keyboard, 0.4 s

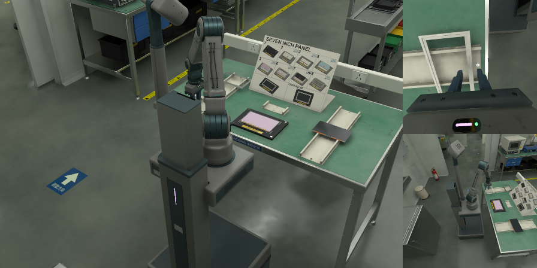R -65 1167 1836, 0 100 -1, -60 -1 -80, 34. Base. Camera 1218, -2 60 80, 100 3 0

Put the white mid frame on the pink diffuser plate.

> f3 s1
